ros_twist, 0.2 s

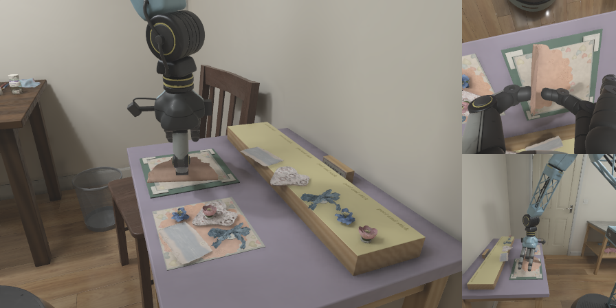R 672 36 40, -1 9 -100, -1 100 9, 11, tips 0 -21 156, 30 120 161, 0 14 157, -30 120 161. Base. Camera 708 -638 373, 10 90 -42, 99 -10 1

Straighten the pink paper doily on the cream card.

twist: {linear: {x: 0.001, y: -0.018, z: -0.002}, angular: {x: -0.44, y: -0.01, z: 0.00}}
gripper: {position: 0.005}
thumb: {thumb_x: 0.000, thumb_y: 0.000, thumb_z: 0.000}
index: {index_x: 0.000, index_y: -0.023, index_z: 0.018}
middle: {middle_x: 0.000, middle_y: 0.000, middle_z: 0.000}
ring: {ring_x: 0.000, ring_y: -0.025, ring_z: 0.017}
cmd_vel: {linear: {x: 0.000, y: 0.000}, angular: {z: 0.00}}
